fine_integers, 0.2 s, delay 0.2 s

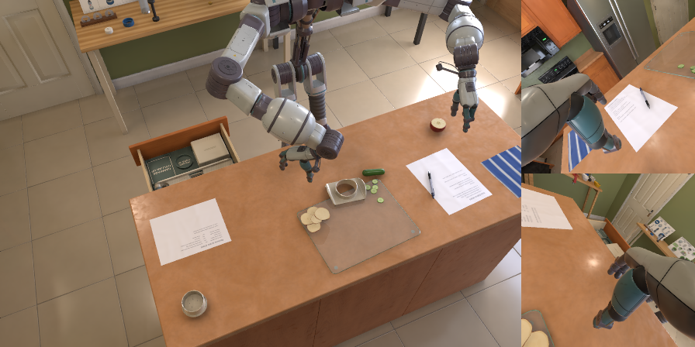R 616 -330 282, -2 -1 -100, -82 -57 2, 101, tips 21 -3 154, 29 119 155, 6 119 154. L 704 344 377, 17 -5 -99, -95 25 -17, 58, tips 21 -5 153, 21 -111 154, 8 -54 93. Base. Camera 1580 -795 1681, -58 19 -79, 37 93 -5
61593,-33013,28207,27720,-14423,-176,10146,2137,-306,15350,2945,11855,15475,605,11904,15420,70433,34368,37658,-18485,24023,-2113,5768,2113,-472,15308,2111,-11148,15418,844,-5412,9301,0,0,0

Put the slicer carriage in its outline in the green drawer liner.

67014,-24742,28059,30919,-4642,-64,10150,2149,-342,15357,2945,11817,15473,604,11913,15413,70277,34246,37639,-18481,24032,-2118,5778,2097,-468,15303,2098,-11178,15420,846,-5410,9290,-5,2,-5
